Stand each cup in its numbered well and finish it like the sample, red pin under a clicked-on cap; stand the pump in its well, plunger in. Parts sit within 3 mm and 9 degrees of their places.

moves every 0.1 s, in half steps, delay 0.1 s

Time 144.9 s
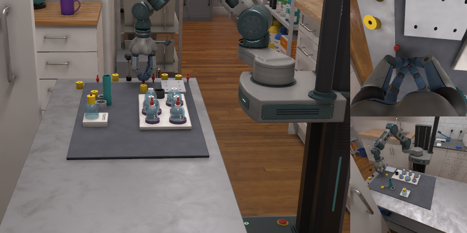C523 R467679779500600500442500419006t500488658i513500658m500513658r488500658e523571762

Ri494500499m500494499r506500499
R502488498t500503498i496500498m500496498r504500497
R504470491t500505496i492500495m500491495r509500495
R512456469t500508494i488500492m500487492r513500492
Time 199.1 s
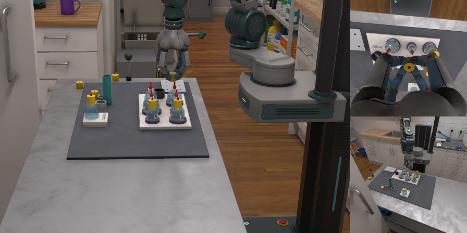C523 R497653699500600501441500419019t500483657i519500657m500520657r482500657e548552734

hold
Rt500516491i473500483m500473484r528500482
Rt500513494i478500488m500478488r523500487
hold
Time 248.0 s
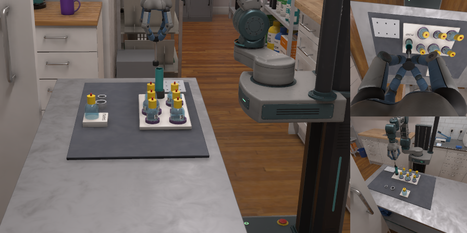C523 R481626735499600500441500419025t500478656i522500656m500522657r478500657e553551744

hold
hold
R511508502
R519516504
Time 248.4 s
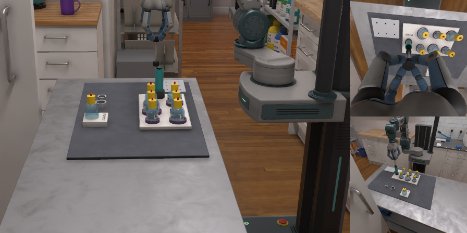C523 R481627735499600500441499419025t500478656i522500656m500522657r478500657e553551744

R517518503
R506518501
R500514500
hold
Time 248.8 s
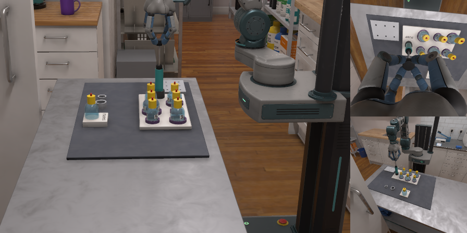C523 R484631735500600500441499419025t500478656i522500656m500522657r478500657e555551745

hold
hold
hold
R500516500
R500536500
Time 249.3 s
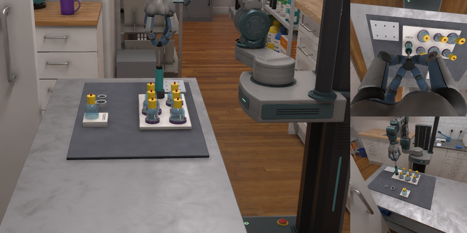C523 R484631735499600500441499419025t500478656i522500656m500522657r478500657e554551745

R500556500
R500564500
R502568500e482512502
R500564500
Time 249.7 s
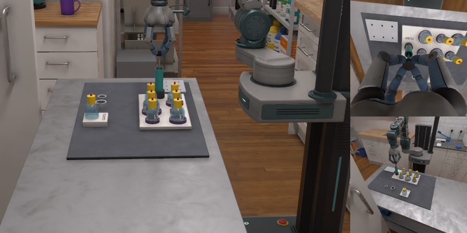C523 R484643735500600500441500419025t500478656i522500656m500522657r478500657e550553745

R502552500500500502500
R500536498t500508496i488500494m500487494r513500494
R500520500t500503499i496500498m500496498r504500498
R500508502t500499500i501500500m500501500r499500500
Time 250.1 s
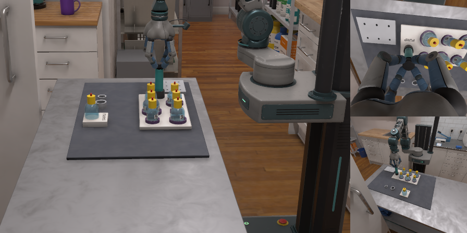C523 R484653735499600500441500419025t500478656i523500656m500522657r478500657e548554744

Rt500497500i503500500m500503500r497500500
R500500500t500495500i505500500m500505500r495500500
Rt500490500i509500500m500510500r490500500
Rt500492500m500508500
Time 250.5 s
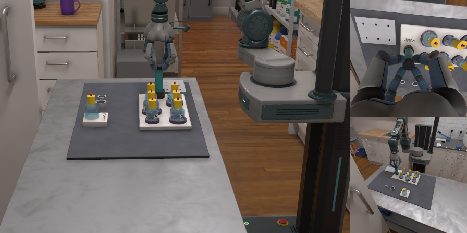C523 R484654735499600500441499419033t500474657i527500657m500526657r474500657e548554744

Rt500495500r494500500
Rt500499501i502500501
R500488500
R500466500
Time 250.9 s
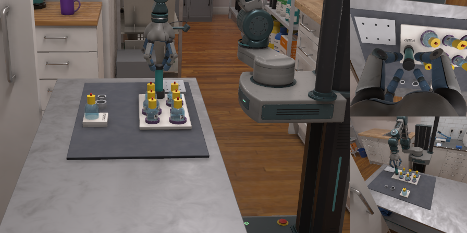C523 R484654735499600500441499419047t500467657i533500657m500533657r467500657e548554744

R507440505t500487500i513500500m500513500r487500500
R521418512t500475500i525500500m500525500r475500500
R540414524t500476500i524500500m500525500r476500500
R561426538500500498500
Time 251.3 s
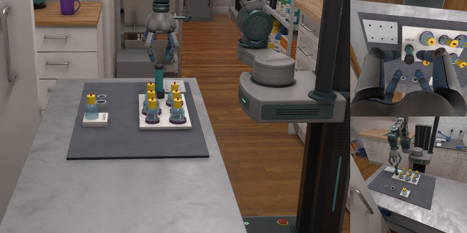C523 R487640737498600500441499419079t500450658i548500658m500548658r452500658e558551746

R566446541
R557466535
R538482523m500501500
hold
